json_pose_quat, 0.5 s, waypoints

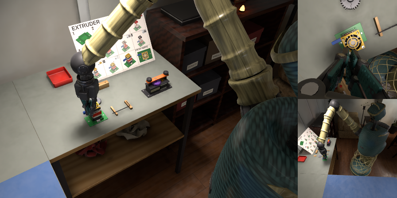R 708 -247 102, 0 1 -100, -99 -11 0, 5. Base. Camera 293 447 895, 17 -71 -68, -97 -26 2
{"arm": {"position": [0.708, -0.247, 0.102], "rotation": [0.003, -0.746, 0.666, 0.001], "gripper": 0.005}, "base": [0.000, 0.000, 0.000]}

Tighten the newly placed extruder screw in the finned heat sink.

{"arm": {"position": [0.723, -0.254, 0.100], "rotation": [0.002, -0.265, 0.964, -0.005], "gripper": 0.000}}
